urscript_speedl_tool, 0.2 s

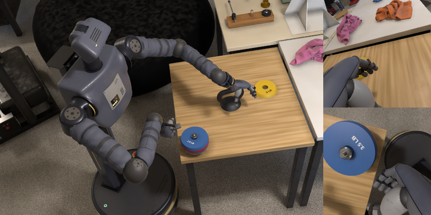R -159 1513 1177, 34 43 83, -13 90 -42, 34, tips 15 22 124, 21 71 125, 4 71 125, -13 72 122, -27 74 109. L 200 1522 1295, 14 97 -21, -89 4 -45, 90, tips 15 6 124, 21 -99 126, 4 -99 126, -12 -99 122, -28 -100 105. Base. Camera 1640, -11 76 64, 99 14 0

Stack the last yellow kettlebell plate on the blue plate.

speedl(in_tool([-0.118, 0.040, 0.172, 0.09, -0.18, -0.07]), a=5) # right
rq_move(164) # right
set_thumb([0.000, 0.000, 0.000]) # right
set_index([0.000, 0.000, 0.000]) # right
set_middle([0.000, 0.000, 0.000]) # right
set_ring([0.000, 0.000, 0.000]) # right
set_little([0.000, 0.000, 0.000]) # right
speedl(in_tool([-0.051, -0.257, 0.020, 0.70, -0.19, 0.67]), a=5) # left
rq_move(15) # left
set_thumb([0.000, 0.000, 0.000]) # left
set_index([0.000, 0.000, 0.000]) # left
set_middle([0.000, 0.000, 0.000]) # left
set_ring([0.000, 0.000, 0.000]) # left
set_little([0.000, 0.000, 0.000]) # left
set_base([0.000, 0.000, 0.00])
